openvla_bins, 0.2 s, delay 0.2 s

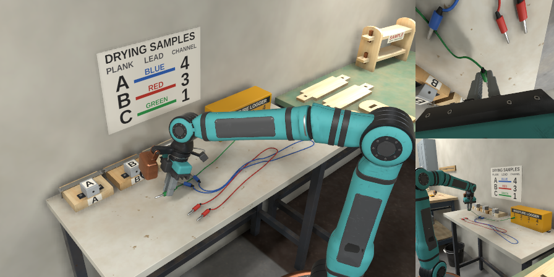R -126 166 1290, -28 89 37, 53 46 -71, 12. Camera 919, 1 -84 -55

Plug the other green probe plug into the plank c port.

134 120 139 127 154 145 0
